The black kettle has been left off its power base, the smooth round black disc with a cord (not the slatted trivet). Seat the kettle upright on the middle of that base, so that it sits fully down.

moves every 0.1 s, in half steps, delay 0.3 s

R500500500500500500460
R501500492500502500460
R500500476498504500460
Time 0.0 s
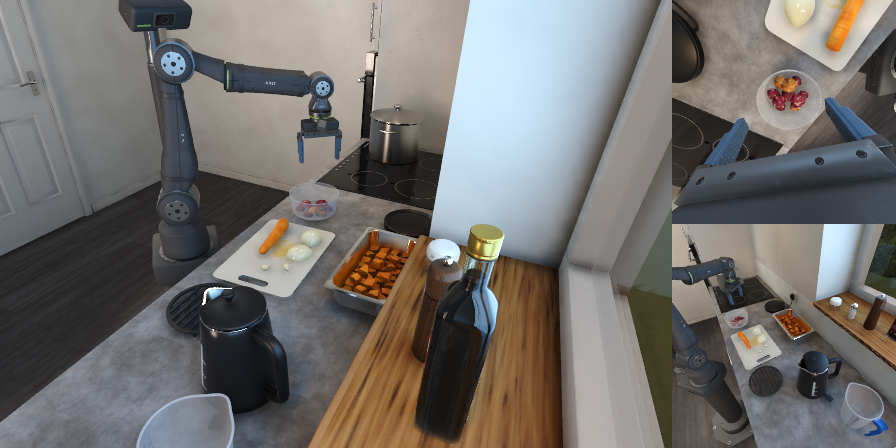C531 R494625565500600500406500465110

R500498455496508501460
R499498435494510501467
R499498415492514499500
R500498398492518499500
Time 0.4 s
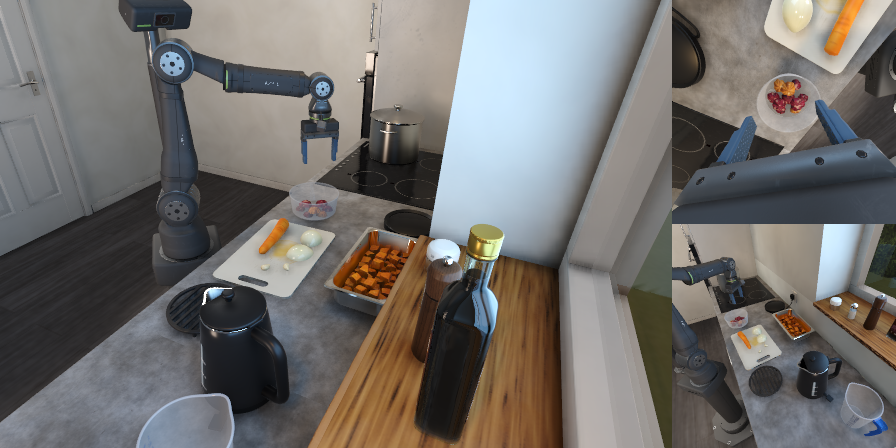C531 R494625562500600499406500467075

R501498392492518501500
R501498390490518502500
R501496388490518500500
R501496388490520500500
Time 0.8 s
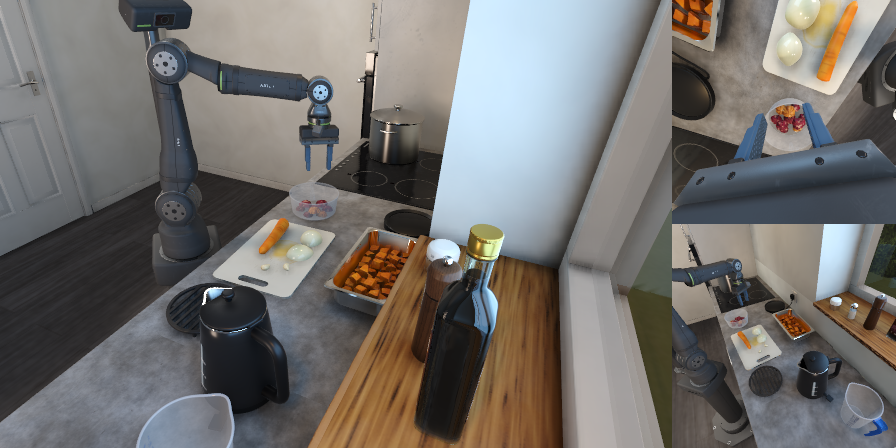C531 R494624543499600494402498478052

R501498388488520500500
R501498388488518502500
R501496390490518502500
R501498390490518500500
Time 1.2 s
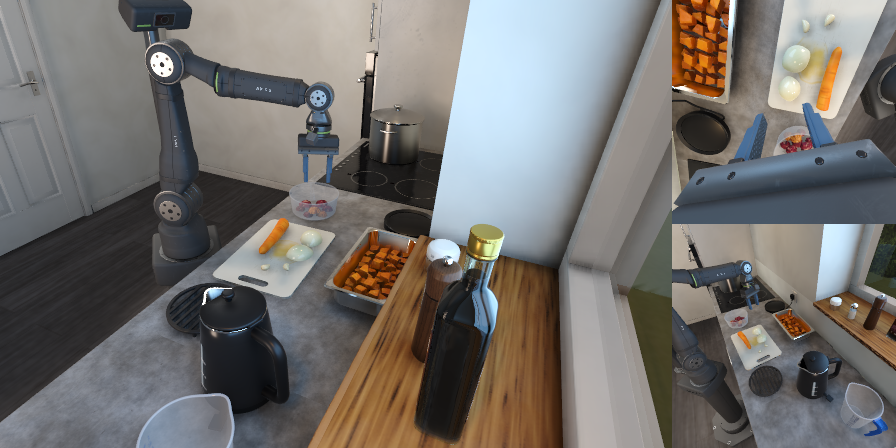C531 R494623518497599488400497493052

R501498388490518500500
R500496386490520500500
R501498388488520502500
R499496391488518500500
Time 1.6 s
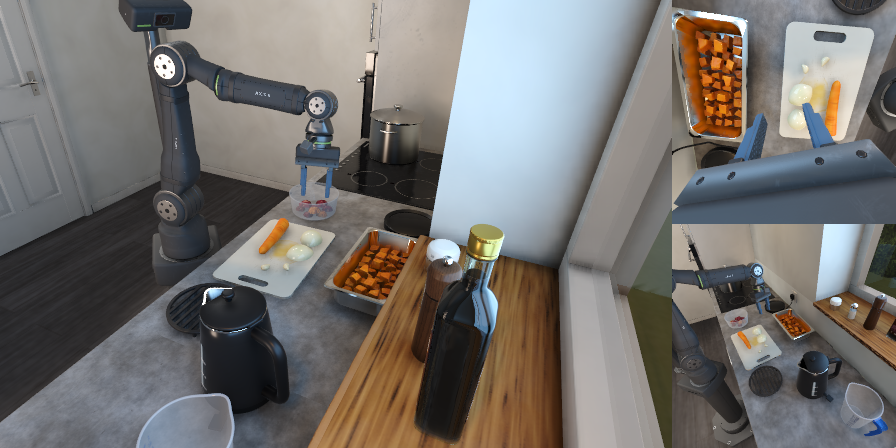C531 R493623495495598482400496506052

R501498388490518500500
R501496388490518500500
R501498392490518502500
R499496392490518502500
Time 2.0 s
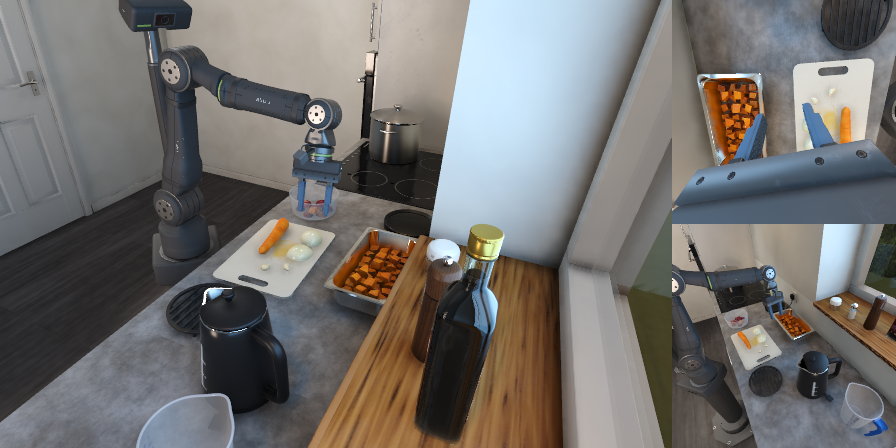C531 R493622470491597476402496521052

R501498390490520500500
R501496390490520500500
R501496390490518502500
R499498391490518502500
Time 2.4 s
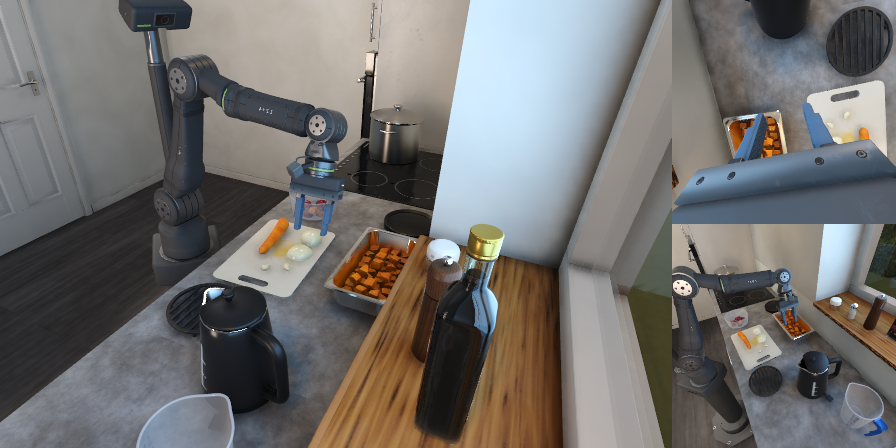C531 R492622446486595471406497535052

R499498391488518500500
R499496392488518500500
R499496391490518500500
R499498391490518500500
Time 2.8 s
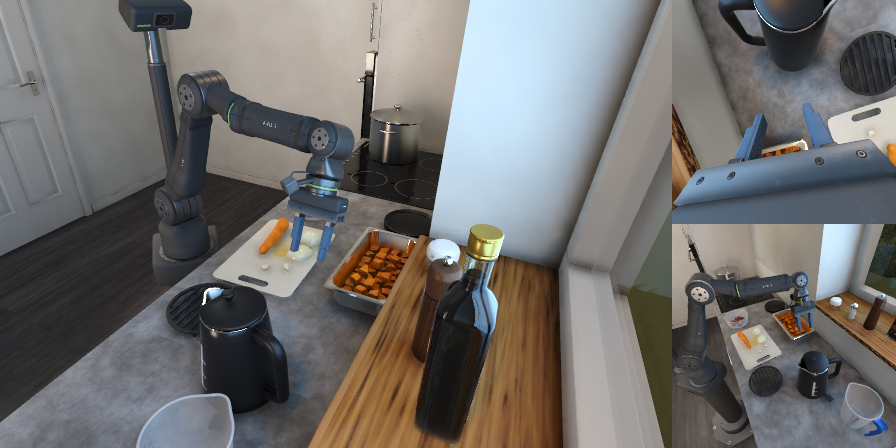C531 R492621422481593467412499548052

R498498399490516502500
R499498415492514501500
R500498429494512501500
R500498451494508501500
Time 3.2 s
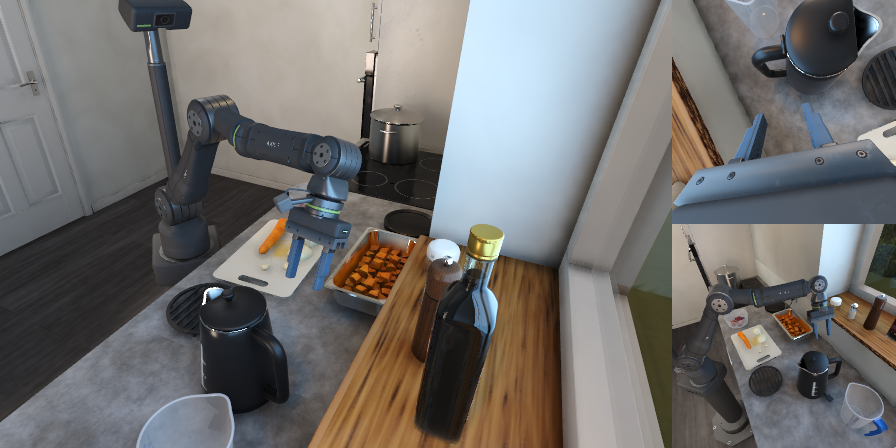C531 R492620401477590464419503559052

R501500473496504501500
R500500490
hold
hold
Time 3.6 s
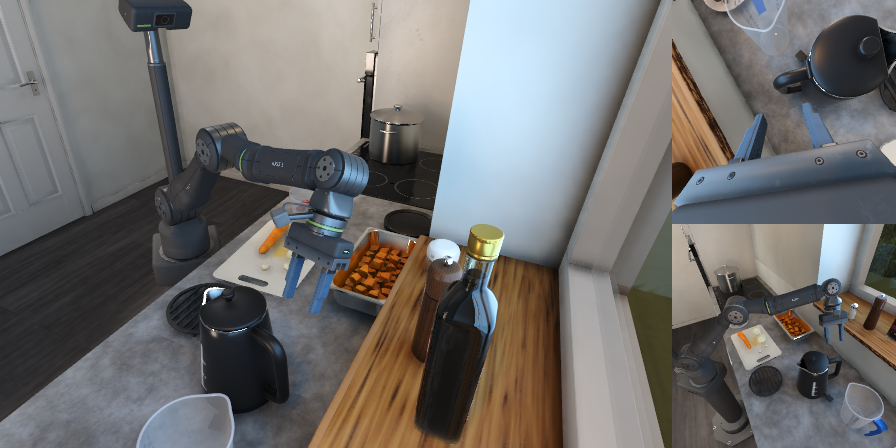C531 R491620386473588462424505565052

R497508496
R494520491
R489540482
R486556476
R483564471
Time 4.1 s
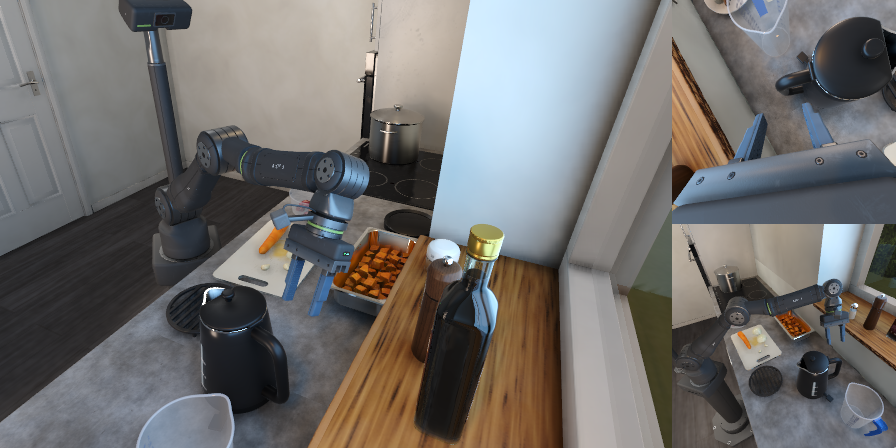C531 R491620385472588462425505566052

R483566471
R480566469
R481562473
R484556476
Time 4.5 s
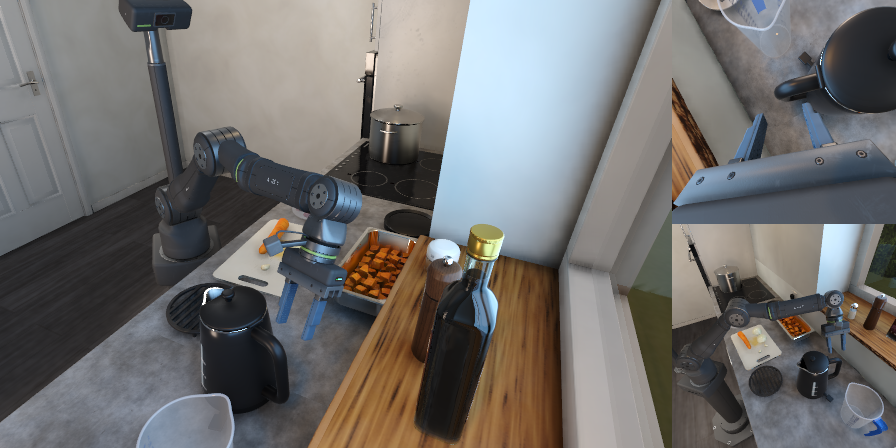C531 R488631380472588462425505566052

R486550478
R489540482
R492524489
R495510497
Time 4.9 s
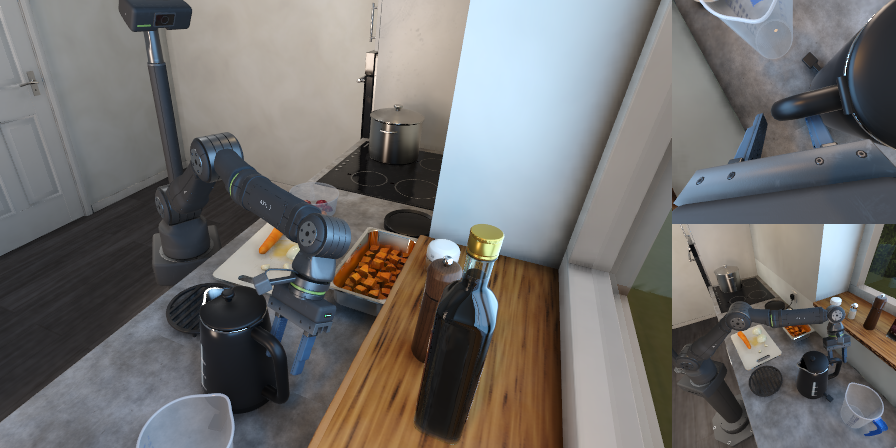C531 R484645374472588462425505566052

hold
R500500500
hold
R502500500500500500460
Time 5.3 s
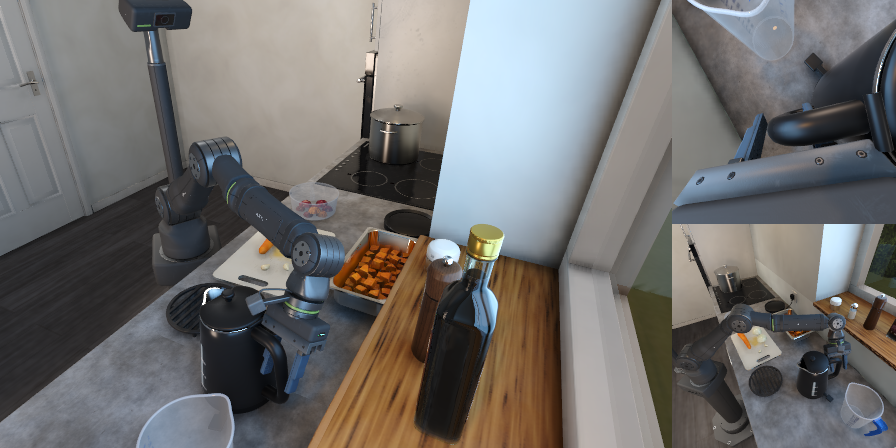C531 R482651371472588462425505566052

R502500500500500500460
R500500500500500500460
hold
hold
R500500500500500500464
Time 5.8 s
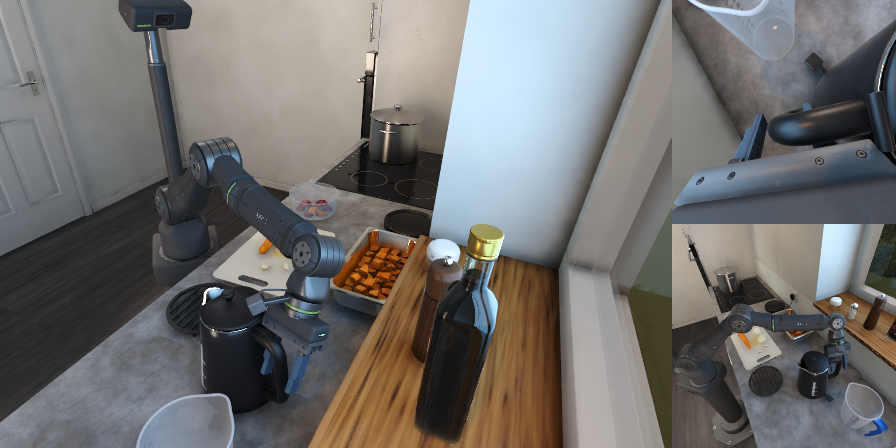C531 R482651371472588462425505566052

hold
hold
hold
hold
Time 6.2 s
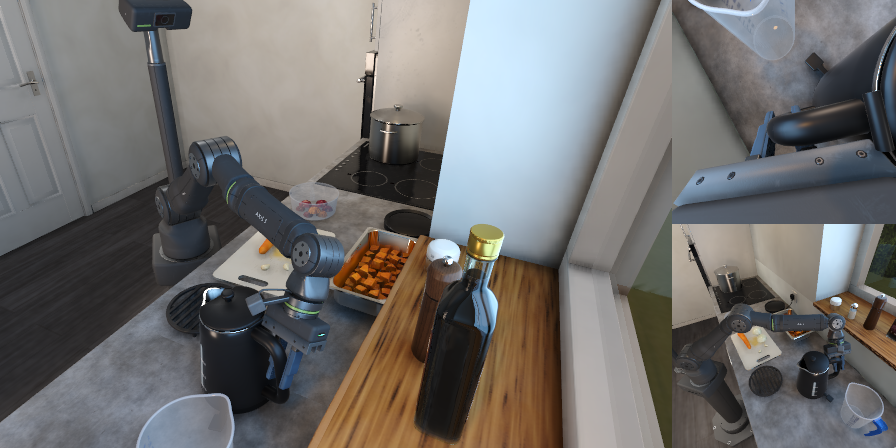C531 R482651371473588461425506566023

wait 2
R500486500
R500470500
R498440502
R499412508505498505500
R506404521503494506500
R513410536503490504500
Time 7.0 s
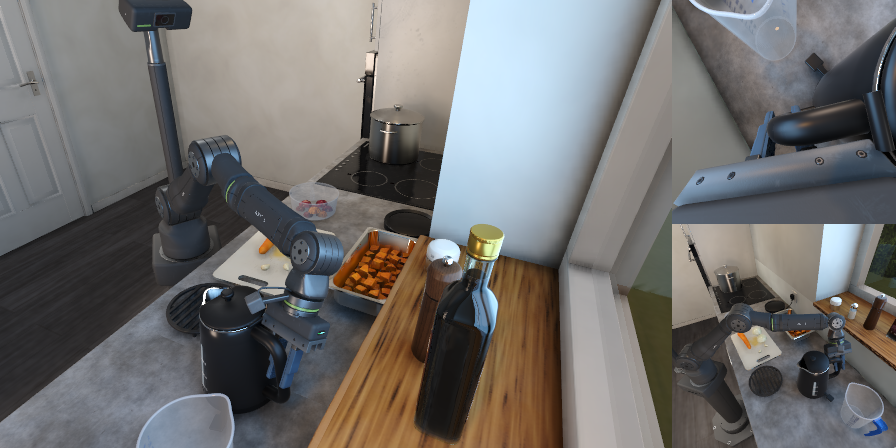C531 R482649371474588460425508566023

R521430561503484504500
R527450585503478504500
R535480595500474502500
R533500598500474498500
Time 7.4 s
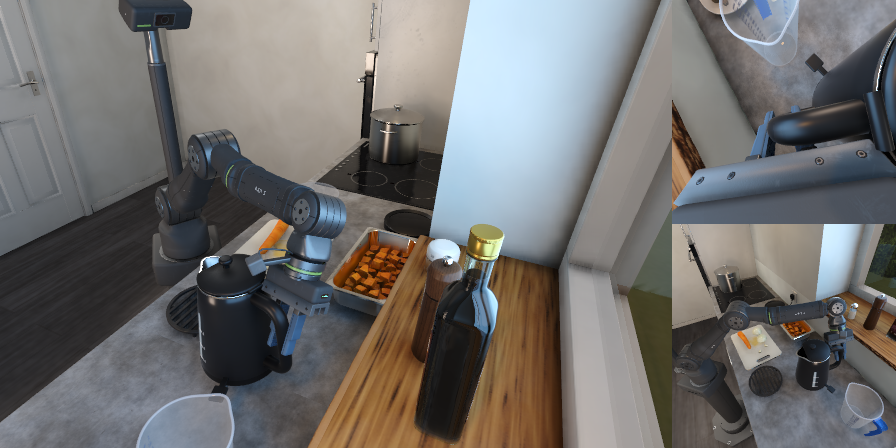C531 R484631374475588460422507563023

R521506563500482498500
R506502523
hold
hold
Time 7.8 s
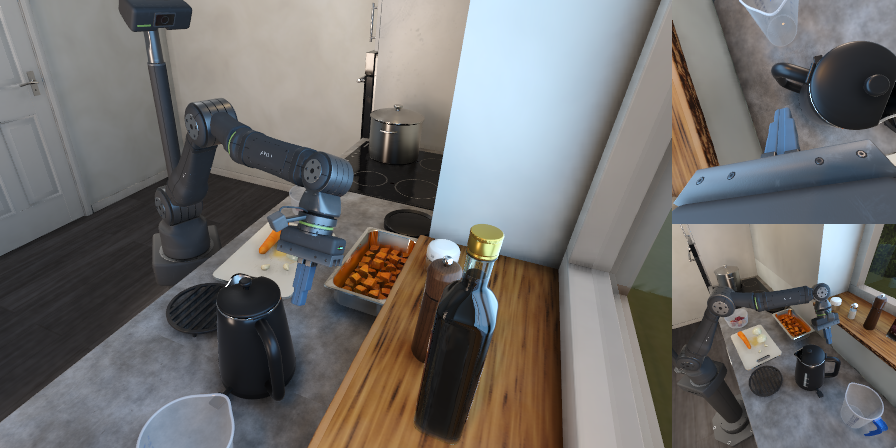C531 R491624394482588456412505548000

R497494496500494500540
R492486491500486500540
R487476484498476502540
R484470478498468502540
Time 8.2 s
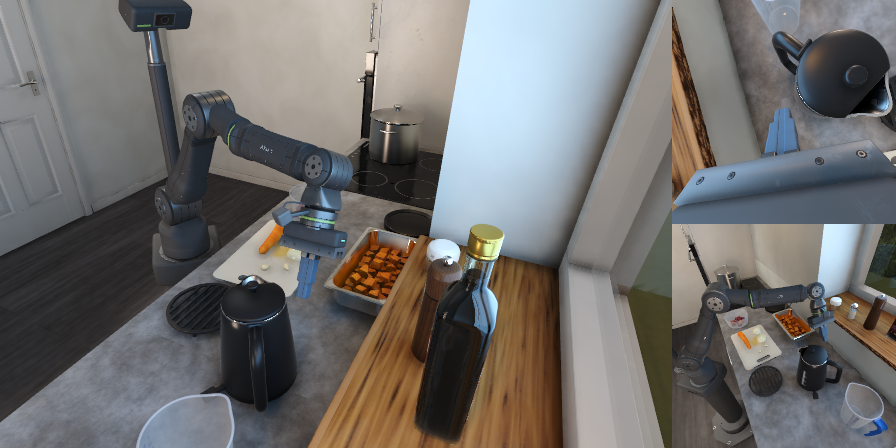C531 R492625397483588456411506545000

R482466477500464502536
R480464477500464502500
R482466477498462502500
R482468477498462502500
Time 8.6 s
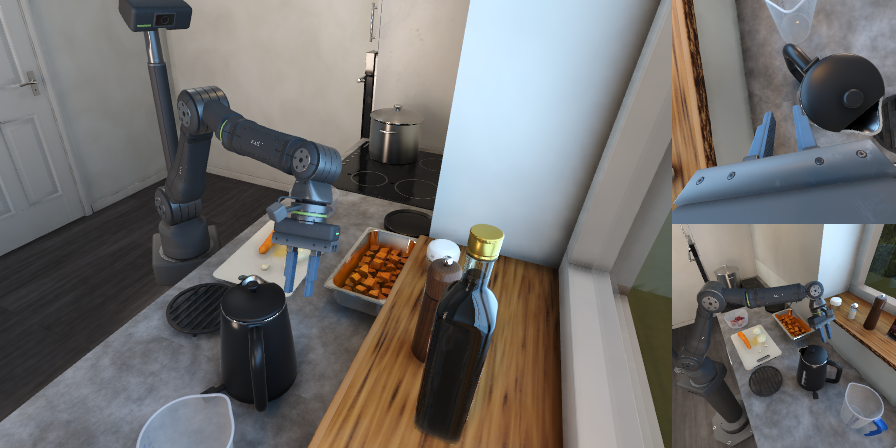C531 R489620394490588453404505529038

R480470477501462504500
R482472479501464504500
R484476478498464502500
R482476479498462502500
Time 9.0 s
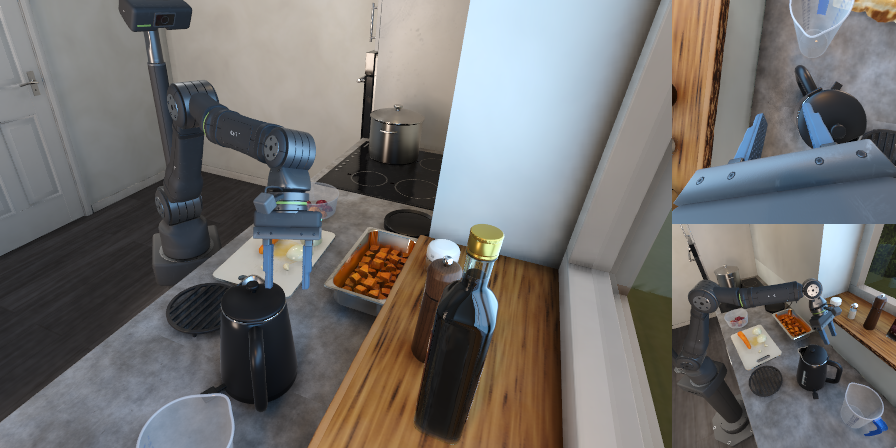C531 R485612389502587451400503501052

R482480481500462502500
R482484481500464502500
R482488481498462502500
R484488480498462502500
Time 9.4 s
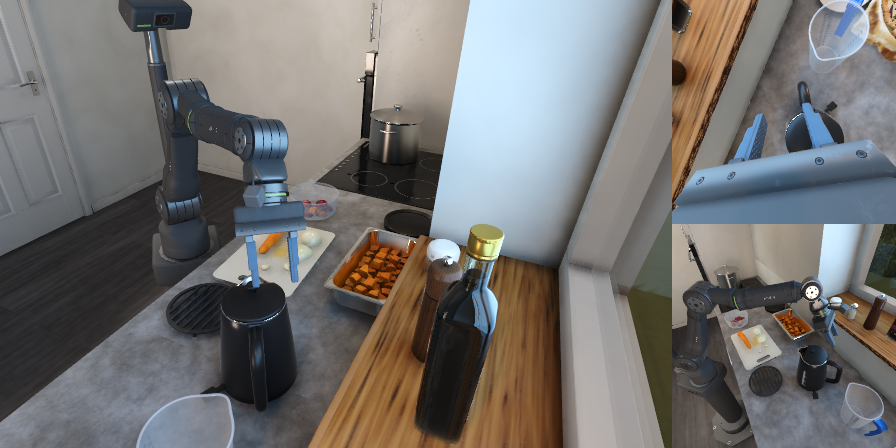C531 R481607384514587453404501473052

R482492481500464502500
R483496483500462502500
R485498484498462502500
R485500482499462504500
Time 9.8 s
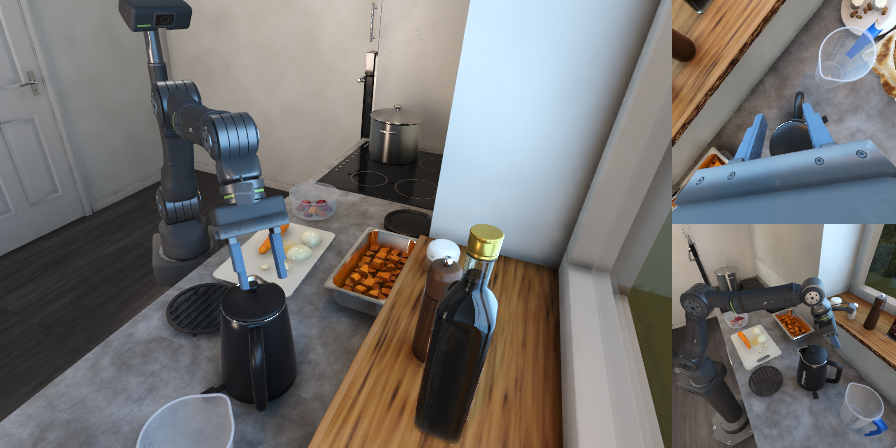C531 R477604380525587458415499447052

R483504483501462504500
R483508485500462502500
R483510487498462502500
R485512486498464502500
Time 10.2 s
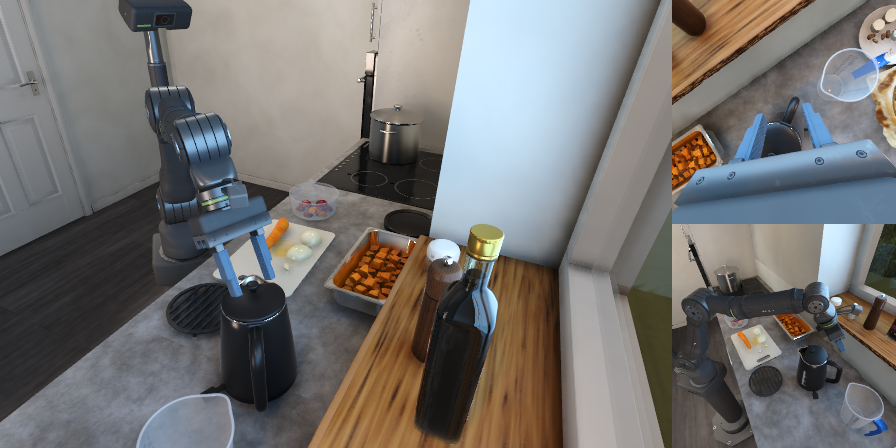C531 R474603376534588466433497426052

R485516484500464502500
R485518486500462502500
R483522487500462502500
R484524489498462502500
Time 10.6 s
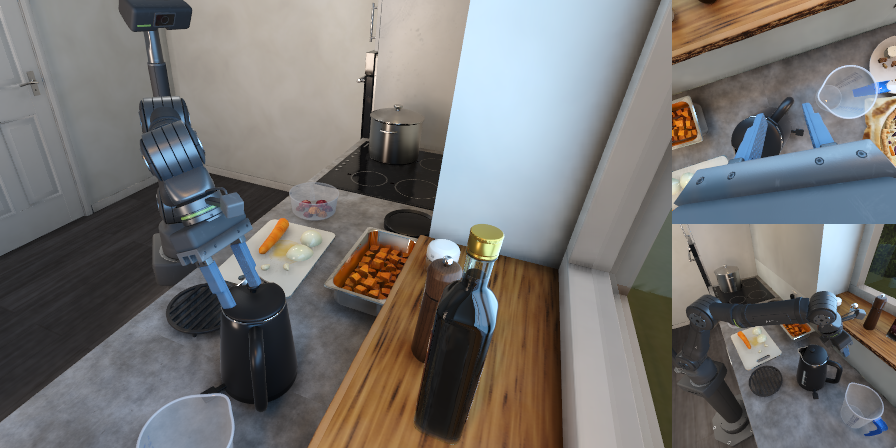C531 R470605373540589477457495410052

R486530488499464504500
R484530489501464504500
R486534488500464502500
R486534490500466502500
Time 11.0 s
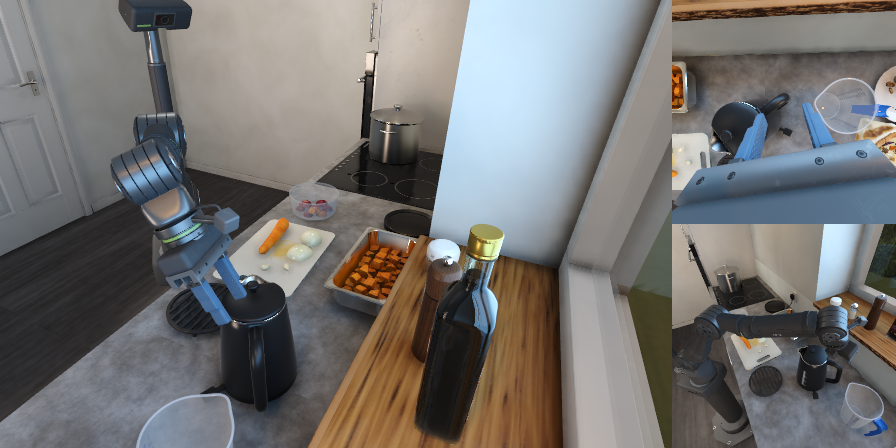C531 R467610370544589488485495401052

R489528494500474502500
R493522493500482500500
R498510498
R500504500500498500500
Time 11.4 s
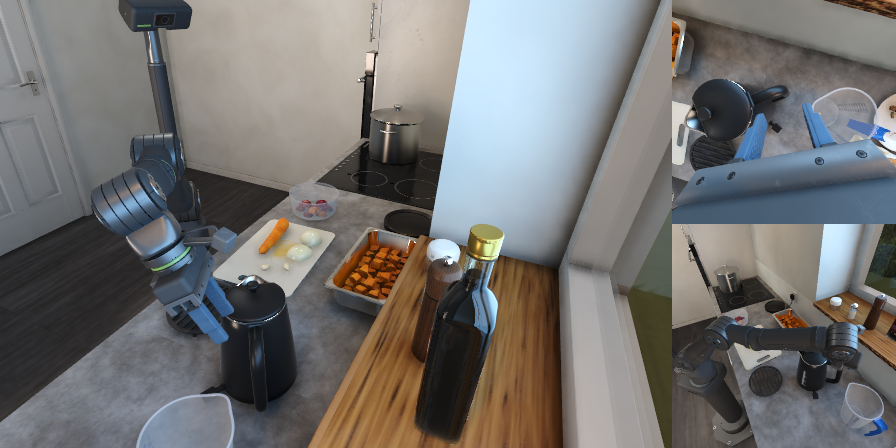C531 R463617368543590500512495401052

R500498502
hold
R500502500
R504510499
